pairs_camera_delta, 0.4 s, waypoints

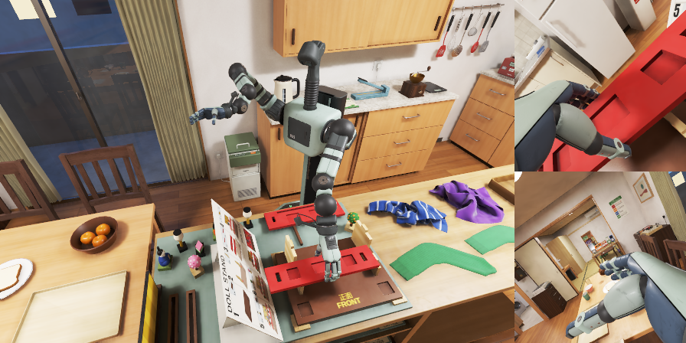R -221 -206 1056, -30 66 -69, -95 -22 20, 81, tips 13 -10 103, 18 89 104, 3 90 105, -11 90 102. L 209 305 841, -6 80 60, -22 -59 77, 75, tips 13 3 104, 18 -84 105, 3 -85 105, -10 -85 102. Base. Camera 942, -3 -79 -62

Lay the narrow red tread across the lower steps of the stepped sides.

R: position x=+1 y=-2 z=+0 rotation rx=-0.1 ry=-0.1 rz=+0.1 | L: position x=+64 y=+0 z=+35 rotation rx=+0.2 ry=-0.1 rz=+0.2 grip=-15 thumb thumb_x=+1 thumb_y=-31 thumb_z=-1 index index_x=-1 index_y=+20 index_z=+2 middle middle_x=+0 middle_y=+9 middle_z=+1 ring ring_x=+0 ring_y=+6 ring_z=+1 | base forward=-1 left=+0 turn_left=+0.0
